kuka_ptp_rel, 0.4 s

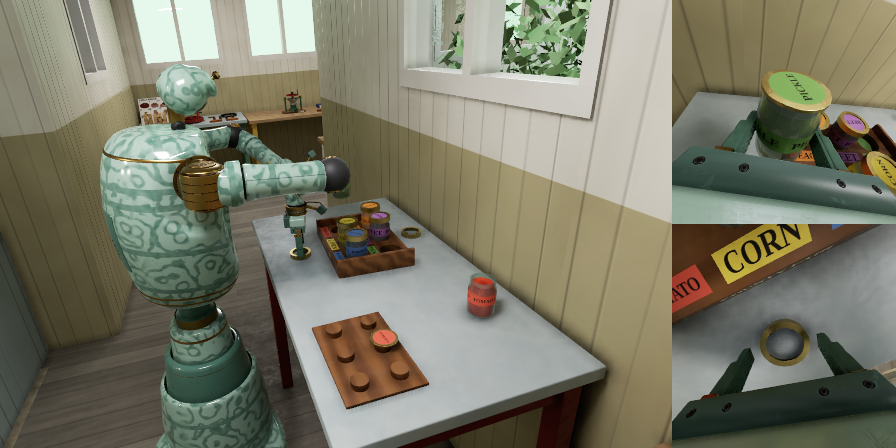R joints 94 12 -111 106 -123 83 -82, 369 -10 34, 0 0 -100, -42 -91 0, 88. L joints 93 41 -111 112 12 -55 -66, 595 104 170, 87 -36 -34, -39 -92 0, 67. Torso joints 351. Base. Camera -106 -1216 662, 42 82 -40, 88 -48 -6

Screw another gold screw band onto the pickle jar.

R: PTP_REL {A1 -1.76, A2 -0.36, A3 -1.19, A4 -1.04, A5 -1.37, A6 -1.37, A7 0.66}
L: GRIP(55.1)
